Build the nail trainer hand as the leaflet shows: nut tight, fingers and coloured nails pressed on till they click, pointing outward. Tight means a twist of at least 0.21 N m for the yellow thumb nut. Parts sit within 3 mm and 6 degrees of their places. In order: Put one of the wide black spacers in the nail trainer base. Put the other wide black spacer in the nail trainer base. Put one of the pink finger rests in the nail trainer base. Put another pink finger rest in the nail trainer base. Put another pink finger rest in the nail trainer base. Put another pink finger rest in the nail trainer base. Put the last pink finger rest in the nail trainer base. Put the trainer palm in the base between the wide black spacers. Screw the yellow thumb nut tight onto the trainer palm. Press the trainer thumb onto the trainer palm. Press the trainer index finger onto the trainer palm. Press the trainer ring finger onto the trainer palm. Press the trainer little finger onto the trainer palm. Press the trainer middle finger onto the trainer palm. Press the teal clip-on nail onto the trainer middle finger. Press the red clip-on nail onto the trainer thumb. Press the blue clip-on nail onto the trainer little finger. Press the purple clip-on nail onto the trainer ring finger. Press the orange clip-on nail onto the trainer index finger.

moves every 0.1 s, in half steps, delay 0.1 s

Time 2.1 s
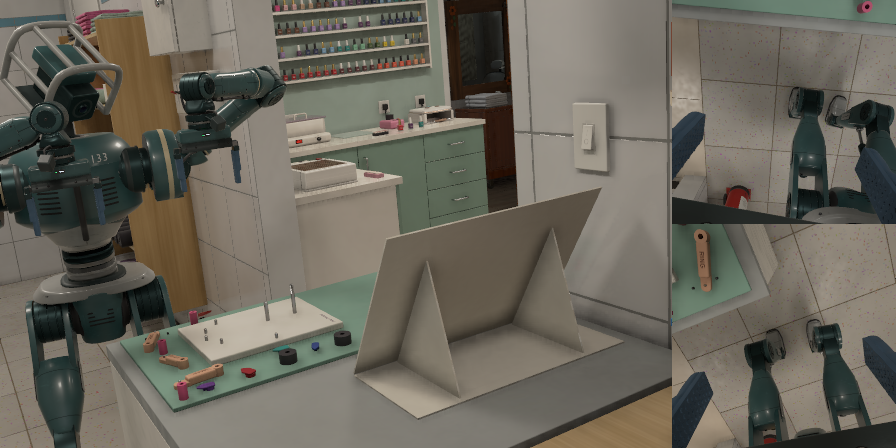C513 R360571610500600500406500466110e289540602 L422565661499600500406499465110e453516729

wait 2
B501503502
B503506504
B504509507
B505512509
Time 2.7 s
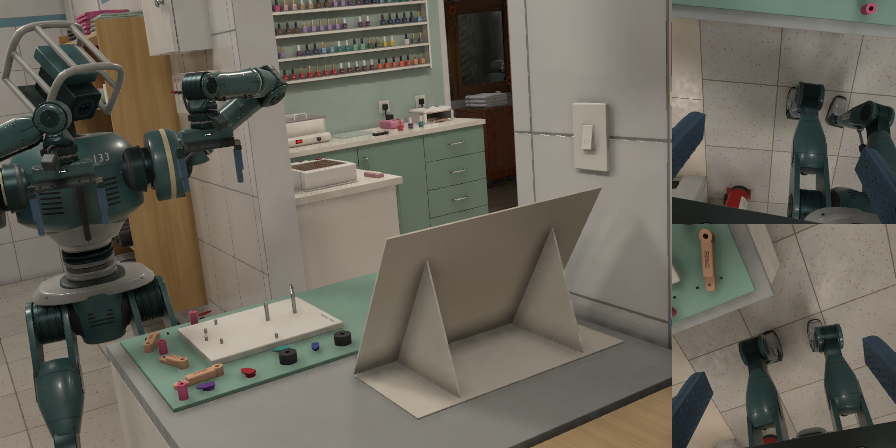C513 R363571610500600500406500465110e290540602 L424565661499600500407499465110e454516730

B506515510
B507517512
B508519514
B509522516
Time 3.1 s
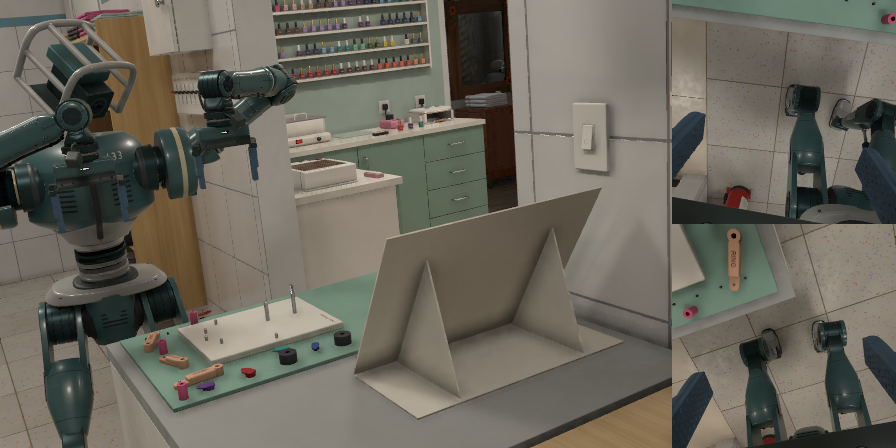C513 R375571611500600500408500462110e304540600 L435565665499600500408499461110e462516735

B510525517
B511527519
B512529521
B512531522
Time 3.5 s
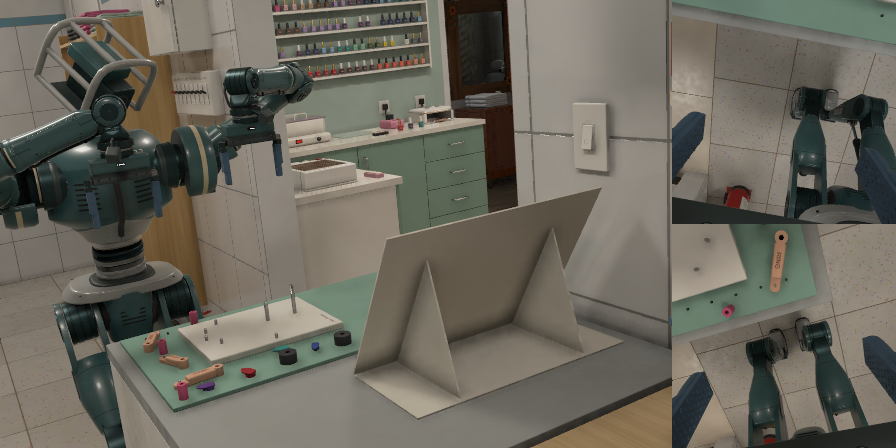C513 R393571613500600500410500456110e323540599 L450565670499600500410499456110e473516742

B513533523
B514535525
B514536526
B514537526
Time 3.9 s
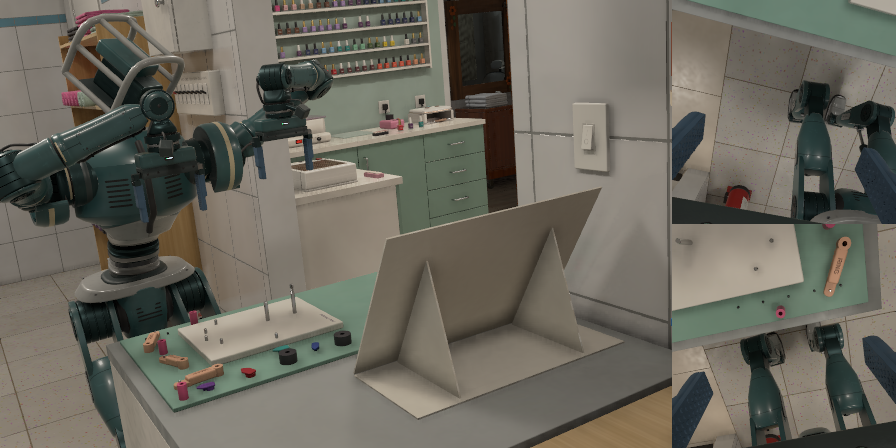C513 R416571618500600501414500450110e347540598 L468565679499600500414499449110e486516752

B515538527
B515538528
B516539528
B516540528
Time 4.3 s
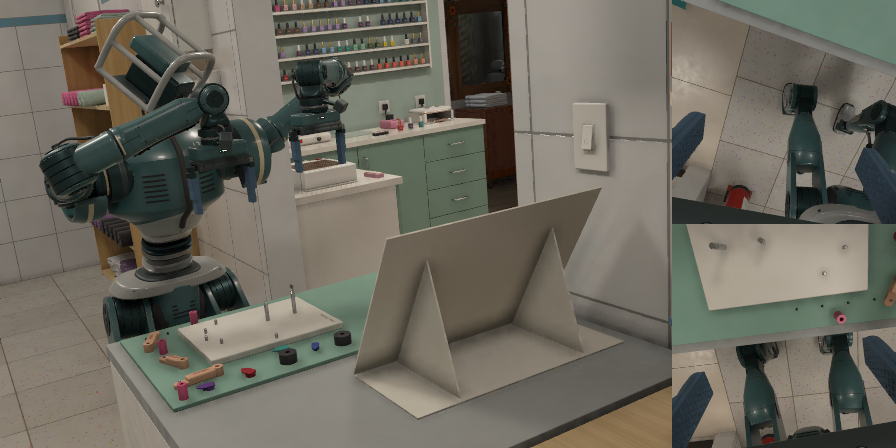C513 R438571625500600501417500444110e368540599 L486565689499600500418499443110e496516762

B516541529
B516540529
B516539528
B515539528
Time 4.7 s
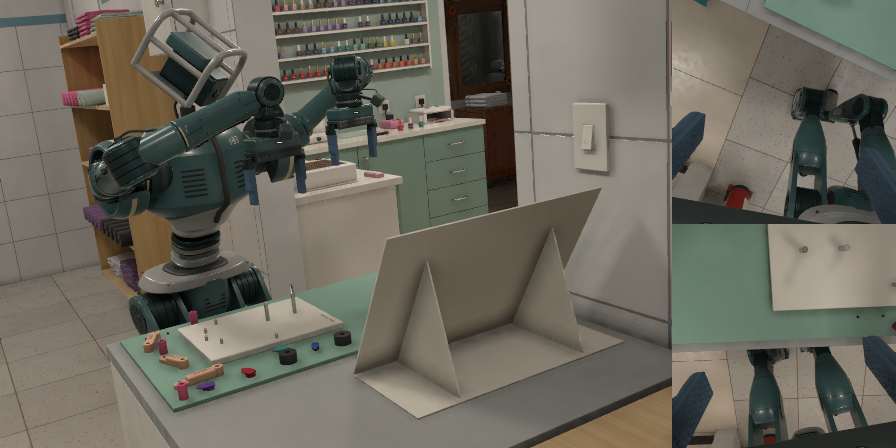C513 R467571635500600500423500436110e403540604 L508565704499600500424499435110e513516779

B515539527
B515538526
B514537526
B514535525
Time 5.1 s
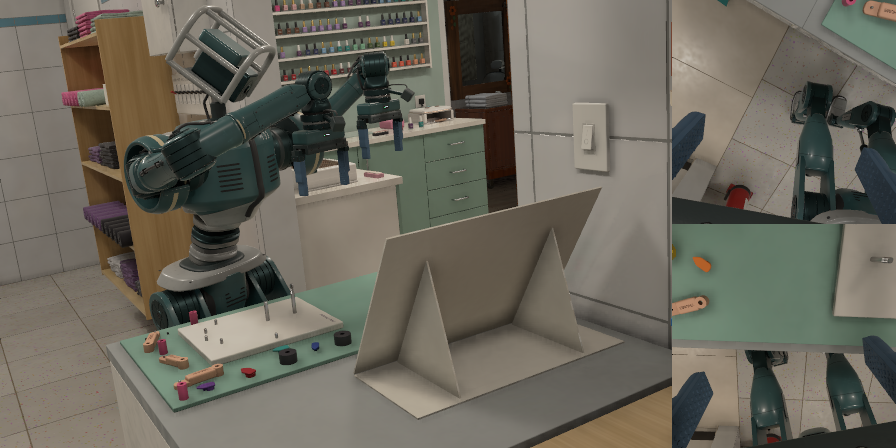C513 R488571645500600500428500430110e423540609 L524565717499600500429499430110e522516790

B514533524
B513532523
B512530522
B511528520
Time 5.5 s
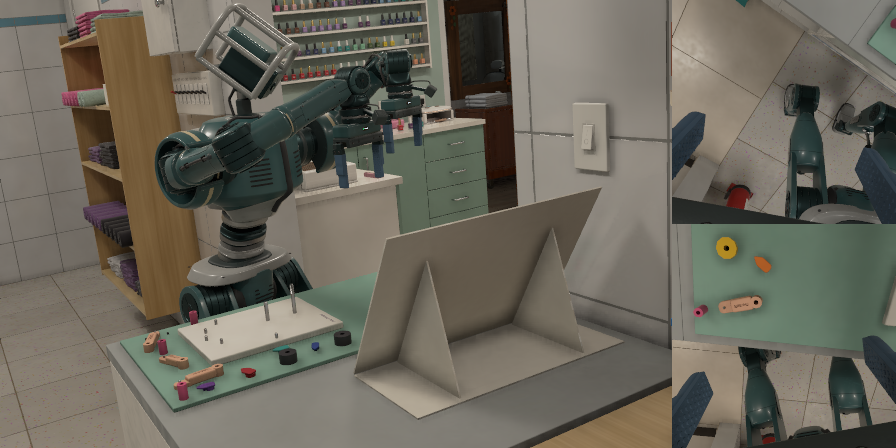C513 R508571657500600501433500425110e446540615 L538565731499600500434499425110e531516804

B510526518
B509523517
B509521515
B508518513
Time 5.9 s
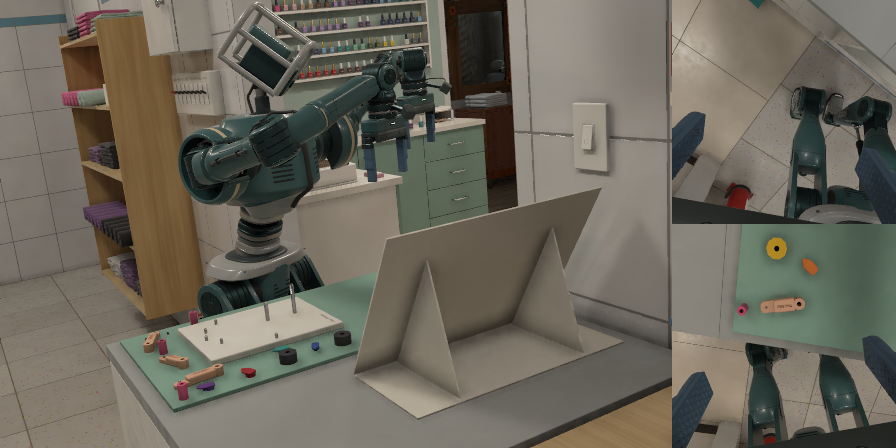C513 R524571667500600500438500422110e467540623 L550565743499600499439499421110e539516817

B507516511
B505513510
B504510508
B503507505
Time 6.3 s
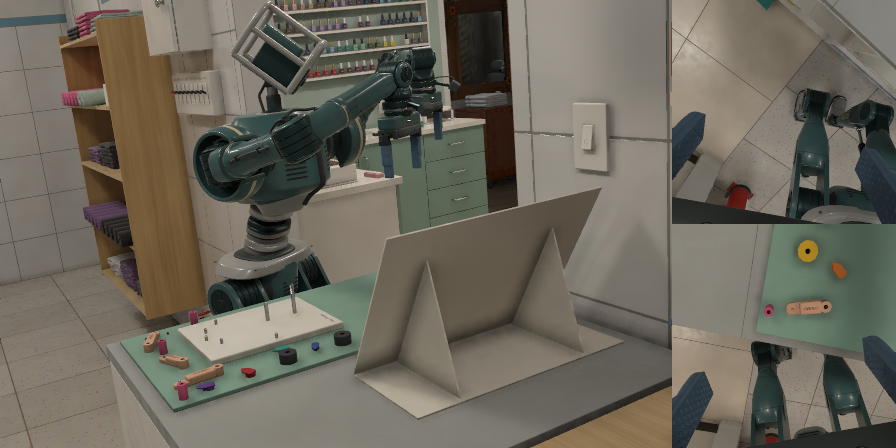C513 R531571672500600500440500420110e474540626 L555565749499600499441499419110e542516822

B502505503
hold
hold
hold
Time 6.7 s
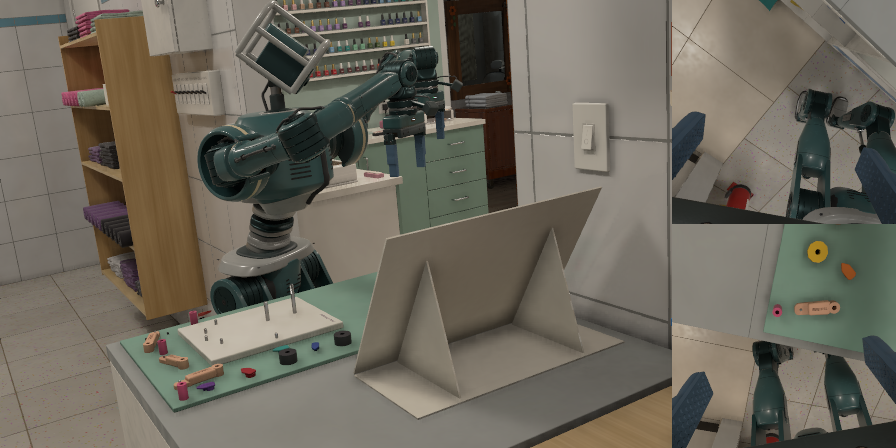C513 R533571674500600500441500419110e477540628 L556565751499600499442499419110e543516825

hold
hold
R499500498
R492506486500502500500e485492490
R481512470500506500500e464484477
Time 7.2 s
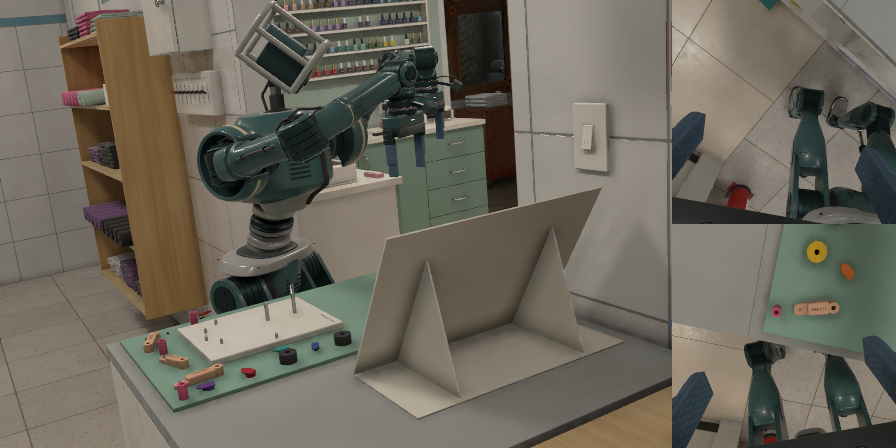C513 R532572673500600500440500420110e476539627 L556565751499600499442499419110e543516825

R465522443500512500500e437480462
R450532420500516500500e419498450
R442538406500518500500e410520446
R439540401500520500500e407532451
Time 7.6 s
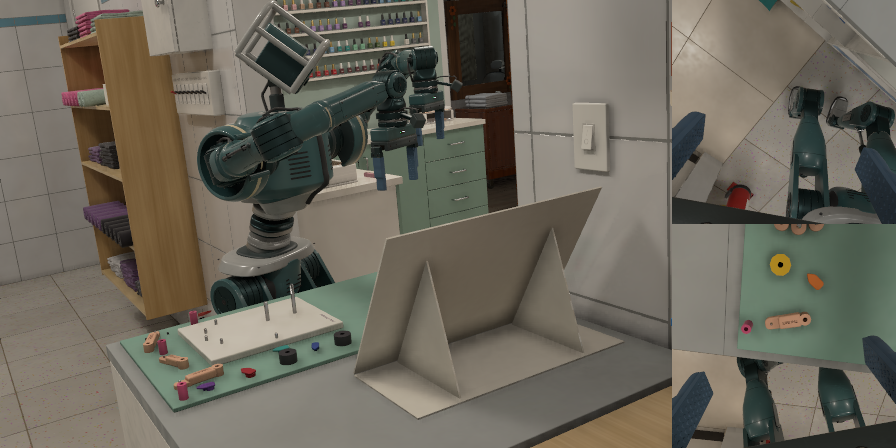C513 R522578657500600500432501427110e460539617 L556565751499600499441499419110e543516825

R438540399500520500500e406532460
R438540399500520500460e404530469
R438542399501520502460e406530477
R438542399499520502460e413526485
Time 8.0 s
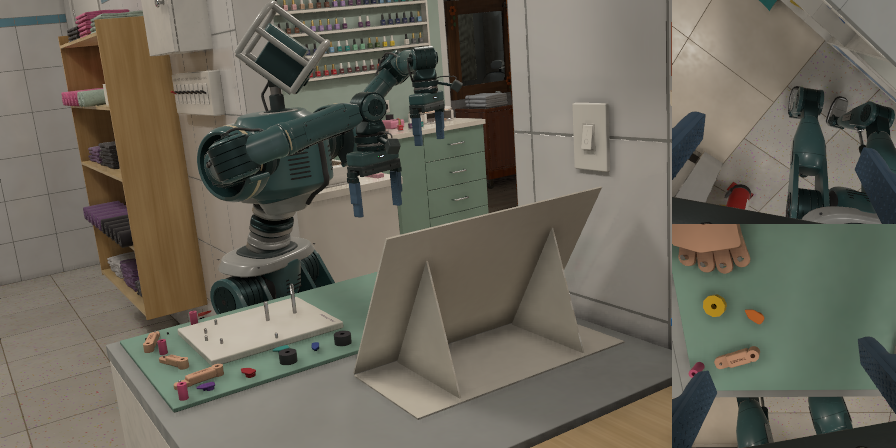C513 R511586637501600501423501437099e444544611 L556565751499600499442499419110e543516825

R438542399498520501460
R438540399500520500462
R438540399500520500500
R438540399498520501500
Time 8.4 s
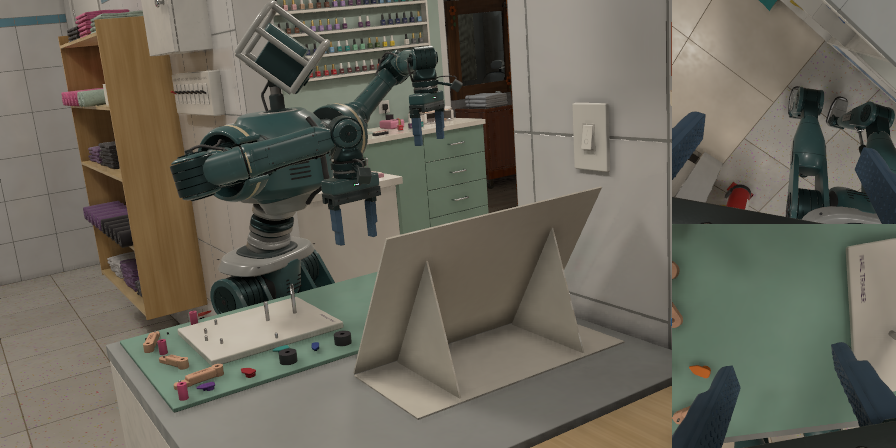C513 R496596612501600501413501451059e421552609 L556565751499600499442499419110e543516825

R438540399498520501500
R439540401500520500500
R439542401500520500500
R438542399498520501500
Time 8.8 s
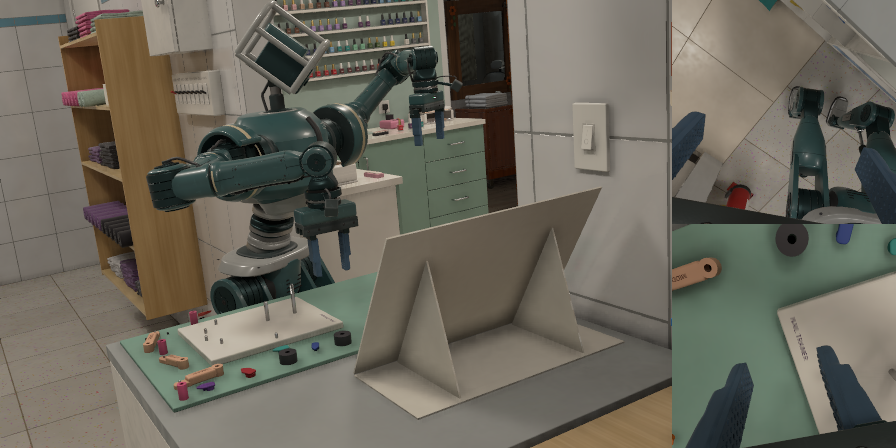C513 R482605590501600501407501464048e410556610 L556565751499600499442499419110e543516825

R438540399498520501500
R441540400500520500500e490504501
R444540406500518500500e498504501
R449540415498516501500e507504496
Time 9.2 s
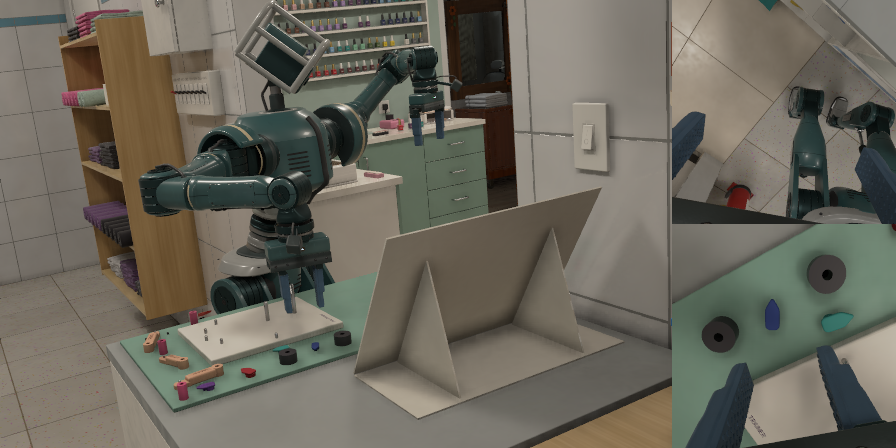C513 R469614568500600501402501479048e407557611 L556565751499600499442499419110e543516825

R464534439498512501500
R481524464498508501500
R494514485
hold
